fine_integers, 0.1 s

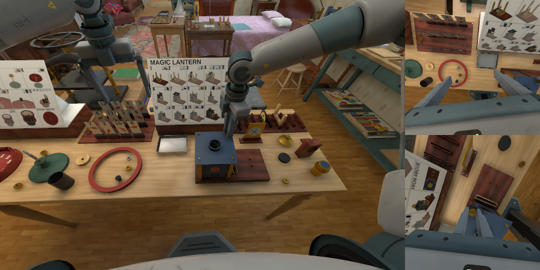R 515 -139 167, 0 0 -100, -98 -22 0, 22. L 583 219 309, 0 0 -100, 18 -98 0, 128. Base. Camera 133 -5 608, 65 -5 -76, -8 -100 0
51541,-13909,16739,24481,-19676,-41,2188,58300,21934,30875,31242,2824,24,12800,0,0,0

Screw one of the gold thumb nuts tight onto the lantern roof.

51637,-13960,16764,24389,-19801,-49,0,58316,21890,30878,31255,2825,23,12800,8,-4,-1
